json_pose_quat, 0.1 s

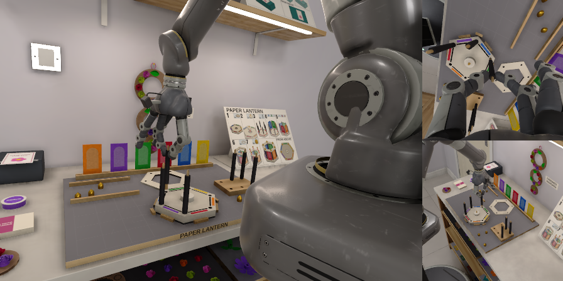R 531 -77 164, 5 0 -100, 100 -2 5, 9, tips 0 -18 175, 30 95 176, 0 14 177, -30 95 176. Base. Camera 38 386 351, 58 -78 -21, -78 -61 10
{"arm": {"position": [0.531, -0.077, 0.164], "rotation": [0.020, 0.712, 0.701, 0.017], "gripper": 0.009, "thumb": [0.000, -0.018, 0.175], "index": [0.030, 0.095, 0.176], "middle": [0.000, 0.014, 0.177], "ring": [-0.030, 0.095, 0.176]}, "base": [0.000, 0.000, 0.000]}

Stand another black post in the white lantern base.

{"arm": {"position": [0.531, -0.077, 0.163], "gripper": 0.000, "thumb": [0.000, -0.010, 0.172], "middle": [0.000, 0.001, 0.172]}}
